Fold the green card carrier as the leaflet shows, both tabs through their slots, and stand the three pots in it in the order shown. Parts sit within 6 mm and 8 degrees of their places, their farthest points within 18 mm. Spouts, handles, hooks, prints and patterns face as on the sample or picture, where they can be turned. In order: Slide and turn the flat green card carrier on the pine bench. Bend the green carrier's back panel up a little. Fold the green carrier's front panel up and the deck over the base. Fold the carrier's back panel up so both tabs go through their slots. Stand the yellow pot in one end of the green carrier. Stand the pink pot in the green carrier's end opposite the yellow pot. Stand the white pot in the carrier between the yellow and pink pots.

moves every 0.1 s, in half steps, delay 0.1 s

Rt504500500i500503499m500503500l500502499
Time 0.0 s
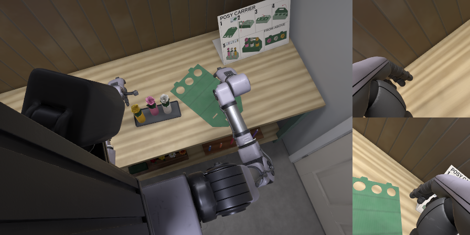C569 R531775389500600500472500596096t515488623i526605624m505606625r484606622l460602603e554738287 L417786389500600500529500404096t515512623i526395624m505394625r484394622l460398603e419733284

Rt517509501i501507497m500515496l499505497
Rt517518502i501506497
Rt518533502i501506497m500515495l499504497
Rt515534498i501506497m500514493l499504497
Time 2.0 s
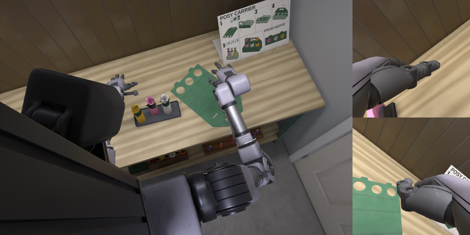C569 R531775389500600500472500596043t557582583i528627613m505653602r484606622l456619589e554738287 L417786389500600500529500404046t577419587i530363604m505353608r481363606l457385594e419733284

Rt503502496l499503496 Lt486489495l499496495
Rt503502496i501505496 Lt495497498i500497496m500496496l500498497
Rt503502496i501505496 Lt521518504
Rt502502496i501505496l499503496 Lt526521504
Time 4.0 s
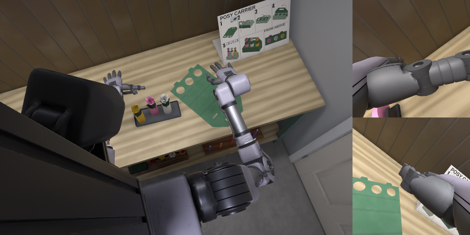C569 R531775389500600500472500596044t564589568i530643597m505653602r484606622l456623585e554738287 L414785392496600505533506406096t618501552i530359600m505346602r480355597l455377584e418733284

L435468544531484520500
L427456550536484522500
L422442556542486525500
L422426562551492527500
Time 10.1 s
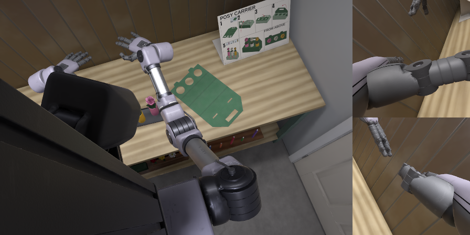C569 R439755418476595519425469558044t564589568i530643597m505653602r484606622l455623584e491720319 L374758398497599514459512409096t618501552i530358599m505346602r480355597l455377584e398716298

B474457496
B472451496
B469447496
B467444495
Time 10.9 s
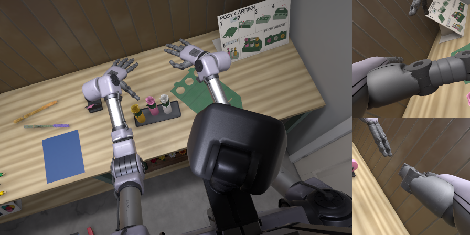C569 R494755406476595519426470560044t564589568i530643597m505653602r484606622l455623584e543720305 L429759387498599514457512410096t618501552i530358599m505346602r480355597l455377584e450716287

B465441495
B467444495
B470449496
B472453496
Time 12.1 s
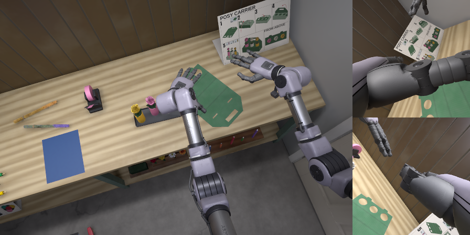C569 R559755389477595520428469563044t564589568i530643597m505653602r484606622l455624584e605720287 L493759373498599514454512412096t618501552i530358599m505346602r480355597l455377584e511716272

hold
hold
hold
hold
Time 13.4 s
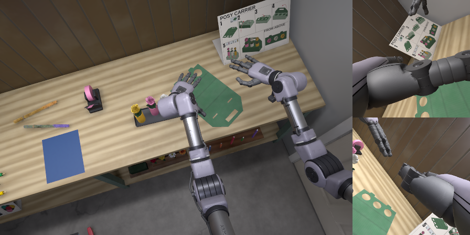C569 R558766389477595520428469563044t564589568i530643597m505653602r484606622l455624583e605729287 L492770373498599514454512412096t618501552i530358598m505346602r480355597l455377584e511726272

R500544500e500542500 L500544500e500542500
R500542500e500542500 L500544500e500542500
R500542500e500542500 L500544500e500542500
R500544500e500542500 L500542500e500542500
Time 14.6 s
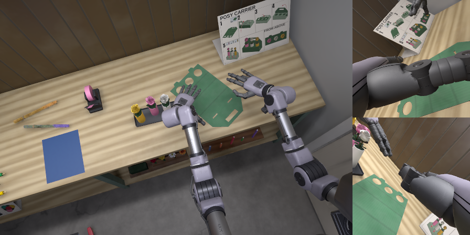C569 R558795389477595520428470563044t564589568i530643597m505653602r484606622l455624583e605757287 L492798373498599514454512412096t618501552i530357598m505346602r480355597l455377584e511754272

R500542500e500542500 L500542500e500544500
R500542500e500542500 L500542500e500542500
R500544500e500542500 L500544500e500542500
R500542500e500542500 L500542500e500542500
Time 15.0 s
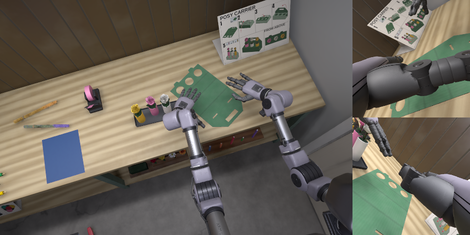C569 R558804389477595520428470563044t564589568i530643597m505653602r484606622l455624583e605766287 L492808373498599514454512412096t618501552i530357598m505346602r480355597l455377584e511763272

R500542500e500542500 L500542500e500544500
R500540500e500542500 L500540500e500542500
R500540500e500542500 L500540500e500542500
R500542500e500542500 L500540500e500542500
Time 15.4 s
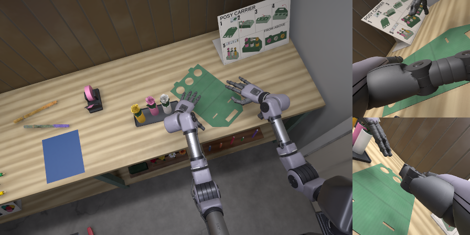C569 R558813389477595520428469563044t564589568i530643597m505653602r484606622l455624583e605776287 L492817373498599514454512412096t618501552i530357598m505346602r480355597l455377584e511772272

R500542500e500540500 L500540500e500540500
R500542500e500542500 L500542500e500542500
R500540500e500542500 L500542500e500542500
R500538500e500542500 L500538500e500542500
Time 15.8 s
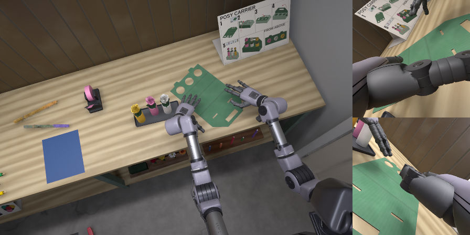C569 R558822389477595520428469563044t564589568i530643597m505653602r484606622l455624583e605785287 L492826373498599514454512412096t618501552i530357598m505346602r480355597l455377584e511781272

R500530500e500540500 L500530500e500542500
R500522500e500532500 L500524500e500534500
R500516500e500520500 L500516500e500520500
Re500506500 L500508500e500506500
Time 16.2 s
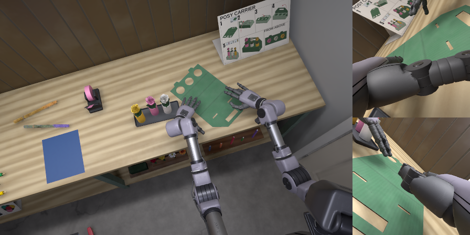C569 R559828389477595520428470563044t564589568i530643597m505653602r484606622l455624583e605793287 L492832373498599514454512412096t618501552i530357598m505346602r480355597l455377584e511790272

hold
L500502500
hold
R500502500
R500502500
R501512499 L501510501
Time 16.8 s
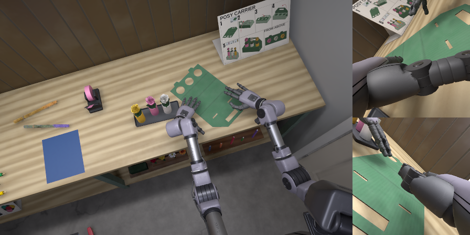C569 R558829389477595520428470563044t564589568i530643597m505653602r484606622l455624583e605794287 L492833373498599514454512412096t618501552i530357598m505346602r480355597l455377584e511791271

R503524497 L503524500
R504532498500502500500 L504530498500502500500
R504534498 L504532498
R501528499 L503528500
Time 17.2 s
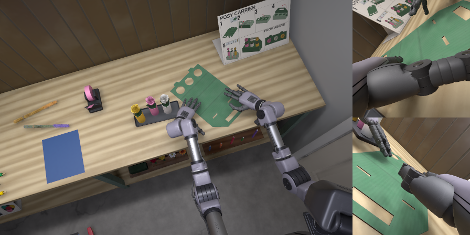C569 R559833389477595520429470563044t564589568i530643597m505653602r484606622l455624583e605795287 L493837373498599514454512412096t618501552i530357598m505346602r480355597l455377584e511791271

R501522499 L503524500
R500518500 L500520500
R500514500 L500516500m500501501
R501512499r500498501 L500514497
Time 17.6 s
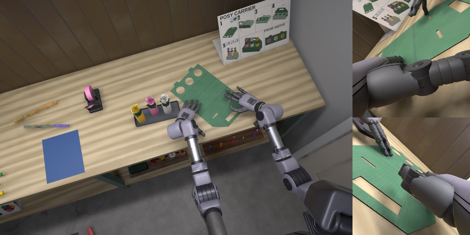C569 R559838389477595521429469563044t564589568i530643597m505653602r484608621l455624583e606795287 L493842373498599515454513412096t618501552i530356597m505345600r480355597l455377584e511791272

Rr500496502 L501512496i500501501
R501510496r501494502
Rr501491503
Rr501489503
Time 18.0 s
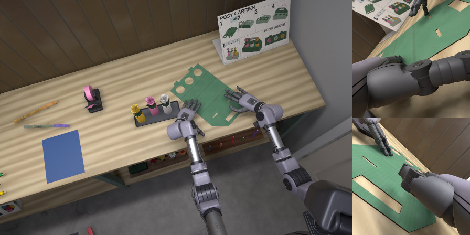C569 R559838389476595522429468563044t564589568i530643597m505653602r484608621l455624583e606796286 L493842373499599517454514412096t618501552i530356596m505345599r480355597l455377584e511791271

R508510494r501488503 L508510491496502502500
R518510489r501488503 L518510484494504503500
R537512483496498499500r501488502 L536510473494506503500
R554512476496496499500r501489502 L552510461496508502500
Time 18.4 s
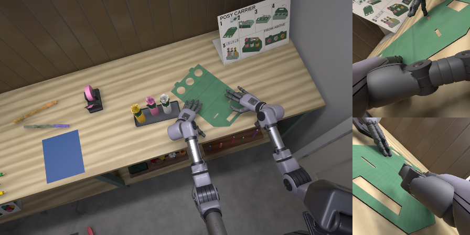C569 R561838389476595522429467562044t564589568i530643597m505653602r484606622l455624583e607797286 L495842372499599517452514413096t618501552i530356596m505345600r480355597l455377584e511793270

R567512474r501491502 L566510449494510500500
R571512476494496497500r501492501 L570510442494512503500
R573512477494494497500r501494501 L573510434494512503500
R571512478494492497500r501494501 L575510430494514500500
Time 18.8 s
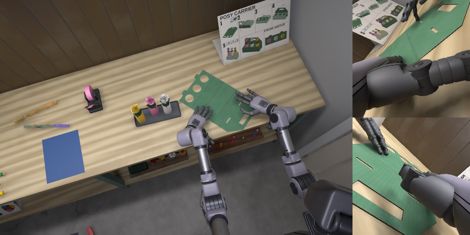C569 R574838385475595522427467560044t564589568i530643597m505653602r484606622l455624583e615803282 L508842363500599517446514417096t618501552i530356596m505345600r480355597l455377584e519802261

R564512483496492499500r501495502 L570510426494516500500
R552510488496490499500 L563510425494518503500
R535510494494488497500r501493504 L552508425494520503500
R520508499496488499500 L544508429496522502500
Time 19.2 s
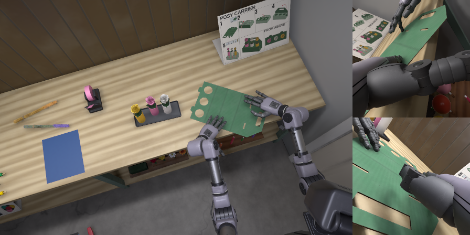C569 R586838382474595519422468554044t564589568i530643597m505653602r484609621l455624583e625806281 L523842348502599517437514423096t618501552i530355596m505344599r480355597l455377584e531811250

R500508503496488499500r501490504 L531508436496522502500
R485510502496488499500r501488503 L523508440494524503500
R469510504494486497500r501492502 L516508447494524503500
R459512503494486497500r500495500 L508508456494522503500i499501502
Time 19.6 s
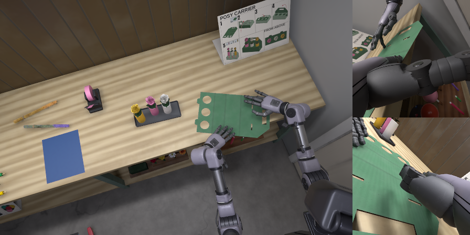C569 R585838384472594517418467546044t564589568i530643597m505653602r484606623l455624583e627803286 L530842336504599516426514434096t618501552i530355596m505344599r480355597l455377584e536815242

R456514501494488497500r500499499 L501508463496520502500i499501502
R453512498494490497500r500500498 L497508470496518502500
R462510497496492496500 L495506479496514502500i500500499
R473508497497494497500r500497501 L495504487497510503500
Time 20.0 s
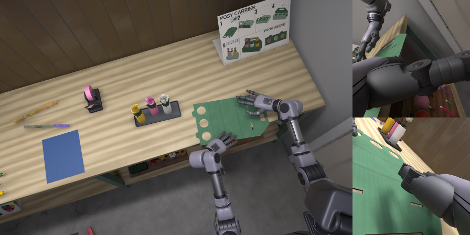C569 R576839385471595514414468539044t564589568i530643597m505653602r484608620l455624583e622797291 L530843330506599515418514444096t618501552i530358598m505343597r480355597l455377584e534816239

R484508496r501495503 L498504490497506503500
Rr501494504
Rr501494504
hold
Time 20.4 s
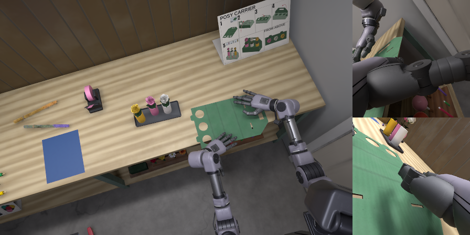C569 R573838386471595514413467538044t564589568i530643597m505653602r484608621l455624583e620795292 L530843329507599515416514447096t618501552i530359600m505343597r480355597l455377584e533816239

Rr501493503 L498502496
Rr501492502 L498484496
R500510494r501493501 L498460496
R498490496r500496500 L501462511499502501500
R500466494r500497499 L503482530
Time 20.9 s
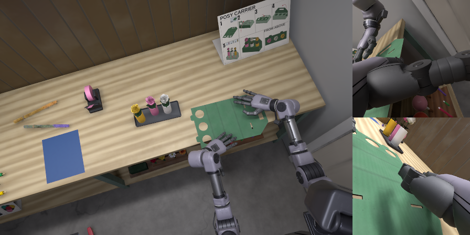C569 R573838385470594515413467537044t564589568i530643597m505653602r484607622l455624583e620795292 L530839328506599514416513447096t618501552i530359600m505346602r480355597l455377584e533816240

R505466486 L502496554500504500500
R513484474499502499500r500503499 L502498575500506500500
R523502451501502499500 L501502579500506500500
R532506429504504501500 L502508569500506500500
